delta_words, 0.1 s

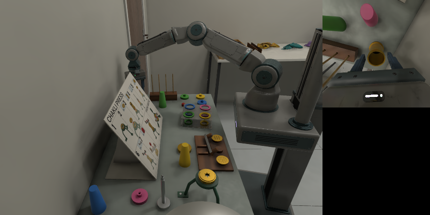R -164 520 1115, 0 100 1, -93 0 -37, 66. Base. Camera 607, -2 50 87, 100 4 0

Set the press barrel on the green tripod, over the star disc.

R down 6 B500500500
